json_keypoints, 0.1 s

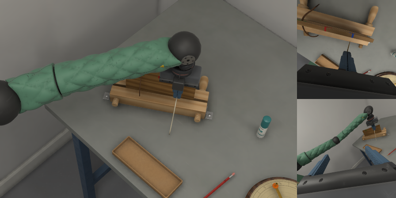R 613 -169 1209, 22 96 -17, 89 -27 -37, 110. L 1013 239 963, 0 0 -100, 63 -78 0, 0. Camera 386 -317 2165, 38 41 -83, 77 -64 3
{"right": {"points": [586.7, -283.8, 1230.3, 555.6, -150.9, 1233.6, 671.0, -186.3, 1185.2]}, "left": {"points": [1013.5, 239.0, 1082.9, 1019.5, 231.4, 962.9, 1006.8, 247.1, 962.9]}}

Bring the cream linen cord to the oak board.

{"right": {"points": [586.5, -283.9, 1230.5, 555.4, -151.0, 1233.6, 670.8, -186.5, 1185.4]}, "left": {"points": [1019.6, 243.9, 1083.2, 1025.8, 236.1, 963.2, 1013.0, 252.1, 963.2]}}
